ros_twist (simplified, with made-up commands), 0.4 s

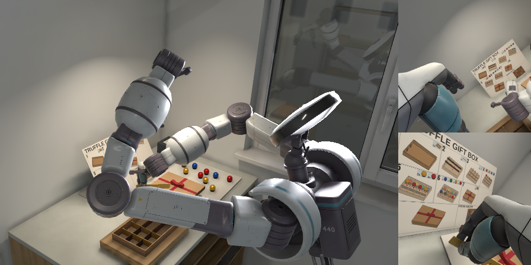R 824 13 973, 20 -7 -98, 79 -58 20, 0, tips 21 49 152, 33 67 154, 9 67 154. L 620 192 1435, 0 0 -100, -100 0 0, 119, tips 21 14 152, 30 -130 154, 6 -130 154. Base. Camera -295 1077 1971, 55 -72 -42, -77 -63 7

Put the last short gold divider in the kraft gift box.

right_twist: {linear: {x: -0.070, y: 0.053, z: 0.010}, angular: {x: 0.06, y: 0.06, z: -0.69}}
right_gripper: {position: 0.000}
right_thumb: {thumb_x: 0.000, thumb_y: 0.000, thumb_z: 0.000}
right_index: {index_x: 0.000, index_y: 0.000, index_z: 0.000}
right_middle: {middle_x: 0.000, middle_y: 0.000, middle_z: 0.000}
left_twist: {linear: {x: 0.000, y: 0.000, z: 0.000}, angular: {x: 0.00, y: 0.00, z: 0.00}}
left_gripper: {position: 0.119}
left_thumb: {thumb_x: 0.000, thumb_y: 0.000, thumb_z: 0.000}
left_index: {index_x: 0.000, index_y: 0.000, index_z: 0.000}
left_middle: {middle_x: 0.000, middle_y: 0.000, middle_z: 0.000}
cmd_vel: {linear: {x: 0.000, y: 0.000}, angular: {z: 0.000}}
